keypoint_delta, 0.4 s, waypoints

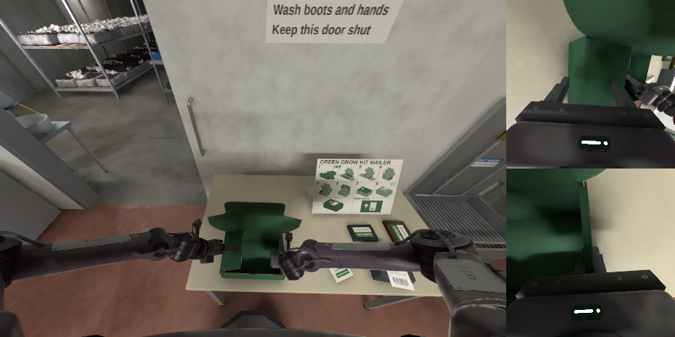R 124 792 243, 0 92 38, 100 1 -3, 9. L -116 719 250, 52 82 24, 85 -53 -3, 80. Base. Head 0 45. Camera 819, 0 71 71, 100 0 0

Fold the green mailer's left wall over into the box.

R499499500508499500490499500 L535508499454542501477496500 B500500500 E500500
